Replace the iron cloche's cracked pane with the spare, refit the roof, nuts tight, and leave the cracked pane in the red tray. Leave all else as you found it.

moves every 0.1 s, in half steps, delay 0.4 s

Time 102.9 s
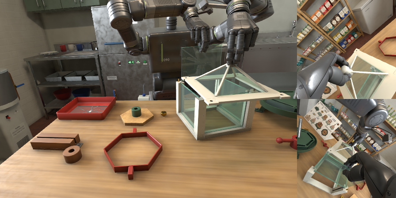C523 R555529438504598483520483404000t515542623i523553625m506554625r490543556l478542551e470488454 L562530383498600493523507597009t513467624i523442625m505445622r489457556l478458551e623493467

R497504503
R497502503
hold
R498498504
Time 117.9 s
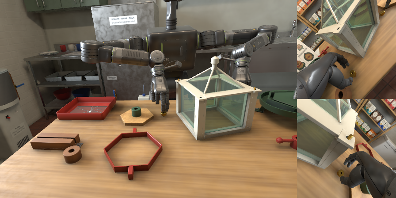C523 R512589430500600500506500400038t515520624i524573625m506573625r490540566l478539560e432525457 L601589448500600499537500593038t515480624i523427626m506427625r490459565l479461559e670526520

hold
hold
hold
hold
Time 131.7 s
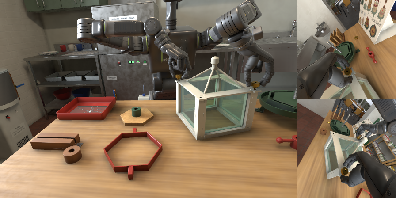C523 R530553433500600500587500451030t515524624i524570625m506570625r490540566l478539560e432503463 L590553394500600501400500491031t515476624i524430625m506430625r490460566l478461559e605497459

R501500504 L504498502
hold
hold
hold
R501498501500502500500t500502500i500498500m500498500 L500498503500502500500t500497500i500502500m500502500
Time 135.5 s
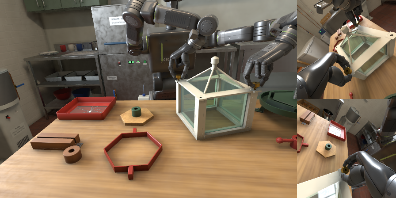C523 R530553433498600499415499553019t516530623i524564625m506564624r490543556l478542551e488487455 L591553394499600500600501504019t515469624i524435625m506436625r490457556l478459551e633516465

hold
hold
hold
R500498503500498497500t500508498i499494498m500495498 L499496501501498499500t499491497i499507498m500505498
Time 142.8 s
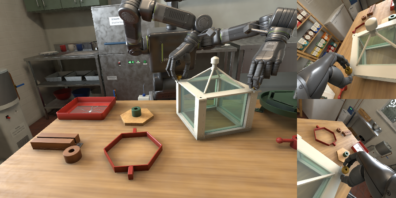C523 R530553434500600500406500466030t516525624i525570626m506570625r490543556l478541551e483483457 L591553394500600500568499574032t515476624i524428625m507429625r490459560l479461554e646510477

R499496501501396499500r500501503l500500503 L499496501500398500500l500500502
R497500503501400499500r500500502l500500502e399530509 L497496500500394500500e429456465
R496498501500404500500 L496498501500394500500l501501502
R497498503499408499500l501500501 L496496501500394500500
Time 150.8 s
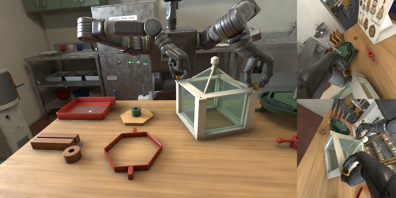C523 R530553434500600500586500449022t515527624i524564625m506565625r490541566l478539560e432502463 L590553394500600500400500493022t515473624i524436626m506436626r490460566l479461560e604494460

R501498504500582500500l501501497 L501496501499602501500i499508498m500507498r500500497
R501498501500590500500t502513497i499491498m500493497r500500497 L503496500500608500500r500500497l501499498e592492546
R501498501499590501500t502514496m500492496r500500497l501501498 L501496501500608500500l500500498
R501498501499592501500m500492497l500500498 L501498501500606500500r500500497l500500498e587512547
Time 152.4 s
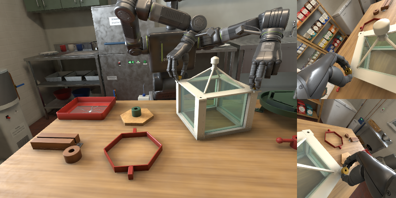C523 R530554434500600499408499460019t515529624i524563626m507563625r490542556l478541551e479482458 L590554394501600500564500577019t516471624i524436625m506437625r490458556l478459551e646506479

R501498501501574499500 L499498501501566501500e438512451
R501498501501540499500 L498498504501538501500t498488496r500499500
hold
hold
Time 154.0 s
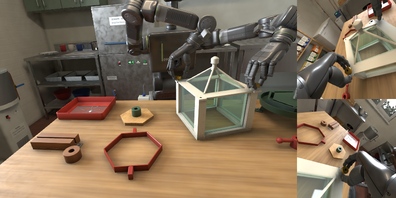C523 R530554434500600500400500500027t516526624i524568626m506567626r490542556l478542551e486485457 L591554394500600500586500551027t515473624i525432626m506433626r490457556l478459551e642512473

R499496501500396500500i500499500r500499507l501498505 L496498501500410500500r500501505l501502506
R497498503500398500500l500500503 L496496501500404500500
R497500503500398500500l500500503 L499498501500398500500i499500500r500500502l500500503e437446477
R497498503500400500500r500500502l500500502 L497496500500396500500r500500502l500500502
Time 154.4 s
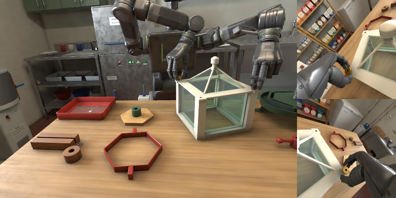C523 R530554434500600500420500440030t516525624i524570626m507570626r490542558l478541552e477482458 L591554394500600500548500588029t515474624i524430626m506431626r490458557l478459552e646503480

R497498503500404500500r500500502e402536512 L497496500500396500500r500500502l500500502e428484455
R497498503501408499500 L497496503500392500500r500500502
R499498501501410499500l501500501 L500500503501390499500r500500502
R499496499499410499500e427548513 L497498503501390499500
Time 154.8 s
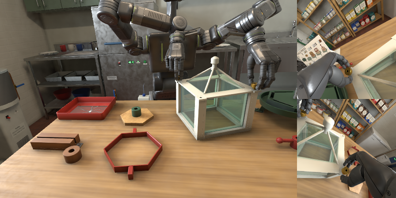C523 R530554434500600500488500401030t515524624i524570626m507570626r490540564l478540557e459483460 L591554394500600500477499597031t515476625i524430626m506430626r490459562l478460557e638492478

R497498500499412499500 L496500504503390500500r500501501
R499498501500422500500 L496498504501400501500r500501501
R501500501500434500500l500499501 L497500503501414501500e425530463
R503498500500458500500 L500498503500446500500
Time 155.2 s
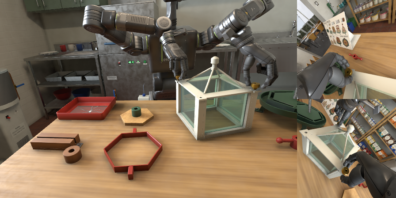C523 R530554434500600501542501409030t515524624i524569626m507570626r490540566l478540559e441492462 L591554394500600500423500564031t515476625i523430626m506430626r490459565l478461559e623489469

R501498501499480499500 L500498503501476499500
hold
R500498503500500500500
hold
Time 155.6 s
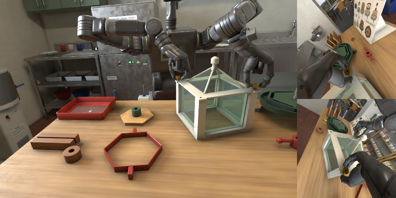C523 R530554434500600500585500448030t515524624i524569626m507570626r490540566l479539560e433500463 L590554394499600500400499495031t515476625i523430626m506430626r490460566l478461559e606493461

R501498501
Rt500505500i500493500m500494500 L501500501500502500500t500494500i500506500m500506500
R500498503500504500500 L501498501499504501500
R500498503500506500500t500505500i500493500m500494500 L500498503499506501500t500494500i500506500m500506500
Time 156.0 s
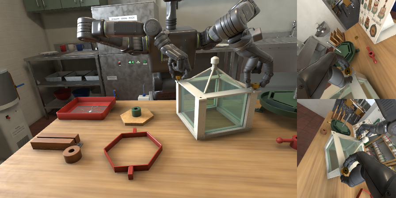C523 R530554434500600499588500452030t515524624i524569626m507570626r490540566l479539560e432502463 L590554394500600500400500490031t515476625i523430626m506430626r490460566l478461559e603494460

R500498503500506500500t500502499i500498499m500499499 L500496503500508500500t500498499i500502499m500502499
R501498501500512500500t501507498i499495498m499497498r500500498l500501498 L500498503500516500500t501492498i500504499m500504498r500500499l501500499
R500498503500524500500t501513496i499493497m499494497r500500497l501500497 L500498503500532500500t501486496i499507498m500506497r500500497l501500497
R500498503499544501500t502515496i498492498m500493498l501500497 L501496501499556501500t501484495i499508498m500507497
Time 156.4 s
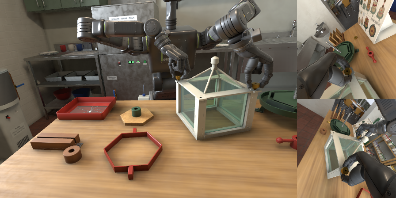C523 R530554434500600500587500450022t515527625i524564626m507565626r490540566l479539560e432502463 L590554394500600500400500492022t515472625i523435626m506435626r490460566l478461559e603494460

R500498503499566501500t502515496m500494498r500500497l501500497e531454501 L503496503500582500500t500484495i499509497m500508497r500500497
R503496503500580500500i498491498r500500497 L503496503500600500500r500500497l500500498
R501498501500588500500l500500498 L504496502499608501500t500487496i499507498l500500498e592488549
R501498501500590500500t502513496i499491497r500500497l500500498 L501496501499608501500t501485495r500500497l500499498
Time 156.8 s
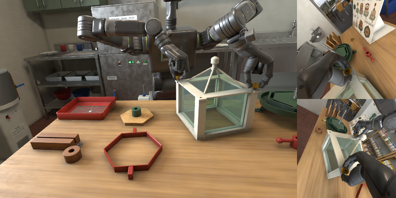C523 R530554434500600500582500443020t515528624i524563625m506564625r490540565l479539558e432500463 L590554394500600500400500503020t516470624i524435626m506435625r490460565l479461558e606493461

R501498501500592500500e588450489 L501496501499606501500t501484495i499507498r500499497l500499498
R501498501500594500500t502514496r500500497l500501498 L501496501499604501500l500499498
R500498503500598500500 L501496501499604501500r500499498l500499498e575534539
R500498503500602500500 L500496500499602501500
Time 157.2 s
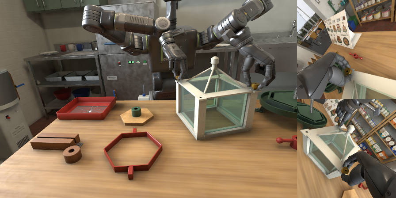C523 R530554434500600500538500407019t515529624i524563626m506564625r491540561l479539555e440491463 L590554394500600501428499569020t515471624i524436625m506436625r490460561l479460555e621489468

R500498503500604500500r499501499l500501499 L500496500499598501500
R500498503500604500500 L500496500499592501500i498508498r500499499l500499499
R500498503501606499500e585502495 L500496500499590501500
R500498503501606499500t503514496r500501499l500501499 L500496500499588501500
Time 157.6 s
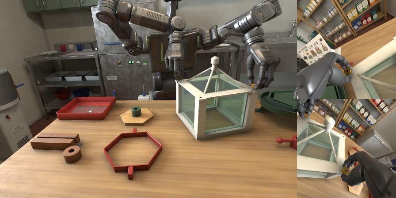C523 R530554434500600500473500404019t514529624i524563625m506563625r491540558l479540553e458483460 L590554394500600501491499600019t516470624i524436625m506436625r490459558l478459552e638494477

R500498503501606499500 L500496500500588500500t500484495r499499499e492546474
R500498503501608499500 L499496501500590500500
R500498503500608500500i498491497r500501499 L499496501500592500500
R500498503500602500500e530522488 L499496501501590501500
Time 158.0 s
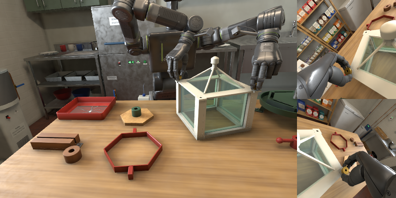C523 R530554434500600499417500445019t514529624i524563625m506564625r490541557l478541552e476481459 L590554394500600500552500586019t516470624i524436625m506436625r490458557l478458551e646504480

R500498503500590500500 L499496501501582501500
R500496503501570499500 L497496503501566501500
R500496503501540499500 L497496503501538501500t498485495r500499500
hold
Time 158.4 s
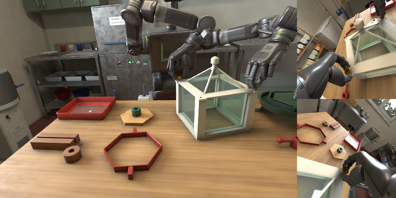C523 R530554434500600500401500516019t515529624i524563625m506564625r490542556l478542551e486485457 L591554394501600500592500540019t517470624i524436626m507436625r490458556l478458551e643513473

hold
R500498503499498499500
hold
hold
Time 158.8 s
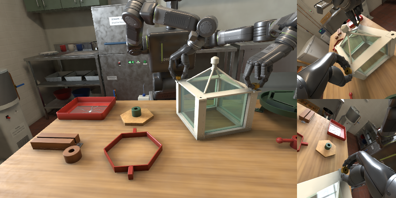C523 R530554434499600501416499554019t516530624i524564626m506564625r490542556l478542551e487488455 L590554394499600500600501504019t517470624i524436626m507436625r490457556l478458551e633516465

R500496503500496500500t500511497i498491497m500495498r500501500 L498496504501496499500t498487497i499508498m500506498
R499496501500490500500t500505499i499496499m500498499 L498496504501492499500t499495499i499503499m500503499
R499496501499474499500t500499500i500501500m500501500r500499500 L498496504501478499500t500501500i500499500m500499500e518490516
R500498503499454499500t500499500i500501500m500501500r500499500 L500496503500460500500
R497498503499426499500t500498500i500501500m500502500 L500496503500436500500t501501500i500498500m500499500
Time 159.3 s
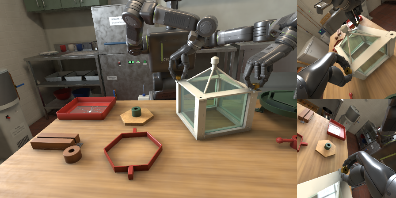C523 R530554434500600500416500554019t516530624i524564626m506564625r490542556l478542551e487488455 L591554394499600500600501503019t516470624i524436626m507436625r490457556l478458551e633516465

R499498501500406500500t500498500i500502500m500502500e488480511 L499496501500418500500t501502500i500498500m500498500
R497498500500394500500t500496500i500503500m500504500 L497498503501408499500t500504500i500496500m500496500
R497498503500392500500t500497500 L496498504500406500500e530456541
R496498501500392500500t500499500 L496498504500410500500
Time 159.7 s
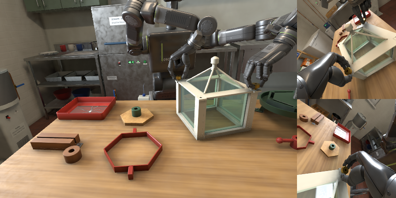C523 R530554434500600500408500540022t516528624i524566626m506565625r490542556l478542551e487487456 L591554394500600500598500518023t516471624i524434626m507434626r490457556l478458551e637515468

R496496501500394500500i500501500r500498502l500499501e440484509 L496496501500412500500r500500503l500500503
R497496503500394500500t499499500r500499506l501498505 L496496501500410500500t499501500i499500499r500502506l501502505
R497496503500396500500r500499505l500499504 L496496501500410500500i499501499r500501504l501503506
R497500503500398500500i499500499r500500504l501498504 L497498503500404500500r500503504e455446487
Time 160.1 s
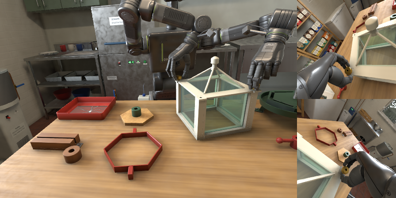C523 R530554434500600500404500473029t516525624i524569626m506569625r490542556l478542551e482483458 L591554394500600500572500570030t516475624i524430626m507431626r490457556l478458551e646509477

R499500501500398500500l501498503e403520508 L497498500500398500500r500502504l500500502
R499498501500400500500r500500502l501499503 L497496500500396500500l500500502
R497496503499406499500r500500502 L497496503500396500500e418466459
R497498503499408499500r500500502 L499496501500394500500r500499501
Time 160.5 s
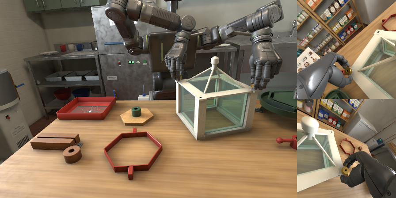C523 R530554434500600500454500411030t515524624i524570626m506569625r490540561l478540555e468481459 L591554394500600501511499599031t515476624i523430625m507430626r490458561l479460557e644498480

R499498501501408499500r500500502l500500501 L499496501501390499500r500499501
R499498501501410499500r500500502l500500501e430546513 L497498503501390499500e400504448
R497498500500412500500 L497500503501390499500
R499498501500420500500 L496500504500398500500
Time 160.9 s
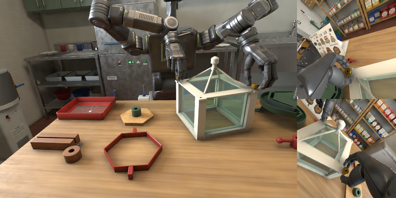C523 R530554434500600500520500402030t515524624i523569625m506569625r490540564l479539558e450487461 L591554394499600500444499583031t515476624i523430625m507430626r490461565l478461559e631490474

R500498500500434500500 L498500504501414501500
R503498500499458499500 L498498504501446501500e451524474
R501498501
R501498504500496500500 L501498504500496500500
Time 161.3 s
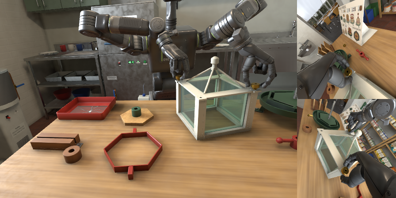C523 R530554434500600500573500431030t515524624i523569625m506569625r490540566l479539559e435496463 L590554394500600500403500523031t515476624i523430625m507430626r490460566l478461559e612489465

hold
R501498501 L501498501
hold
Rt500504500i500497500m500495500 L500498500500502500500t500495500i500504500m500506499
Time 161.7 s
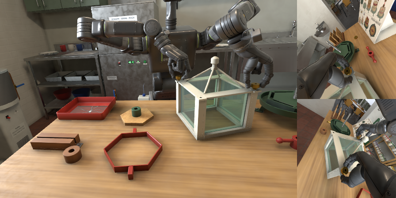C523 R530554433500600500587500451030t515524624i523569625m506569625r490540566l479539559e432502463 L590554394500600500400500491031t515476624i523430625m507430626r490460566l478461559e603494460

R500498503500504500500t500509500i500491500 L500498503500504500500i500509500
R500498503500506500500t500504500i500496500m500495500 L500498503500506500500i500504500m500506499
R500498503500506500500t500498500i500496500m500495500 L501496501500508500500t500496500i500499500m499500500
R501498501500512500500t501503499i500499499m500498499 L500498503500516500500t500498500i500502500m500501500
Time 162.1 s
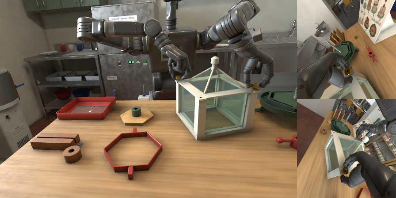C523 R530554433500600500587500452030t515524624i523569625m506569625r490540566l479539559e432502463 L590554394500600500400500490031t515476624i523430625m507430626r490460566l478461559e603494460

R500498503499524501500t501510498i499496499m500497498r500500497l500501498 L500498503500532500500t500492498i500505499m500504499r500500498l501500499
R500498503499542501500t501511498i499496499m500496498l501500497 L503498503499556501500t500490497i499507499m500506498r500500497l501500497
R501498504500566500500i499495499r500500497l501500497e531456501 L503498503499582501500e565472535
R503498503500582500500r500500497l501501497 L503496503499600501500t500489497i499507498m500506498r500500497
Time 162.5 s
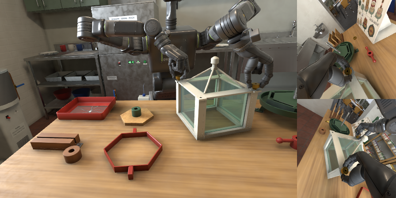C523 R530554434500600500586500448022t515527624i524564625m506564626r490540566l479539559e432501463 L590554394500600501400500495023t515472625i523434625m506434625r490460566l478461559e603493460

R503498503500590500500t501509498i499494499m500494499l500500498 L501496501500610500500r500500497l500500498
R501498501500590500500t501510498m500494498r500500497l500500498 L501498501500608500500t500488497l500500498e592502549
R501498501500592500500t502512497i499493498m500493497r499500497l500500498e587454488 L501496501499606501500t501486496m500506498r500500497l500499498
R500498503500594500500t502514496l500501498 L501496501499602501500t501485495i499507498m500507497l501499498
